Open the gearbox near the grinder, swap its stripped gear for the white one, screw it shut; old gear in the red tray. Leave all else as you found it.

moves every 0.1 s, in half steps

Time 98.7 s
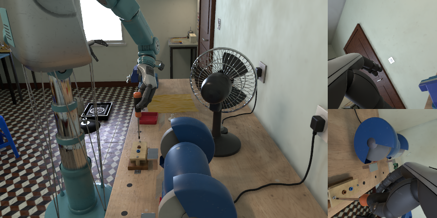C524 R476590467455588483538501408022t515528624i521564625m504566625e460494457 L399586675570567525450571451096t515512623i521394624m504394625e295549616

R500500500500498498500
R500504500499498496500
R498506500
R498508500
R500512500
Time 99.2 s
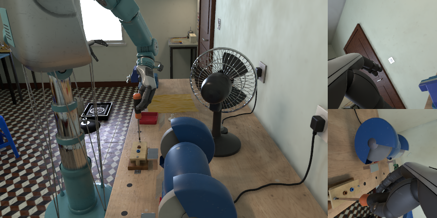C524 R476592467457589482539500408022t515528624i521564625m504566625e460495457 L399586675570567525450571451096t515512623i521394624m504394625e295549616

R500514502
R500510502500492500500
R501504504500480500500
R497504505500462500500
R495504507502442500500
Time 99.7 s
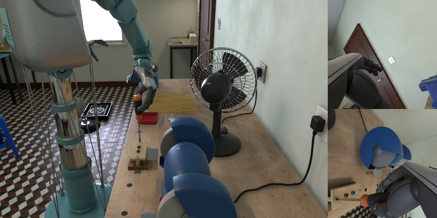C524 R476593467462589473557500418022t514528624i521564625m504567625e460496457 L399586675570567525450571451096t515512623i521394624m504394625e295549616

R491504508502418500500
R487504509500402502500
R485504507500396502500
R485504505500400502500
R489504504500436502500
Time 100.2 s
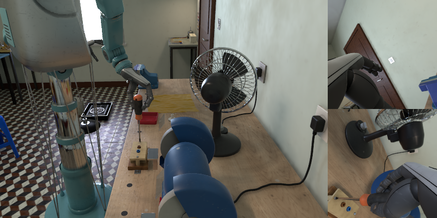C524 R475593468492588454599500483022t514528624i521564625m504567625e458489455 L399586675570567525450571451096t515512623i521394624m504394625e295549616

hold
hold
hold
R496504499500472502500
R492504500502442500500
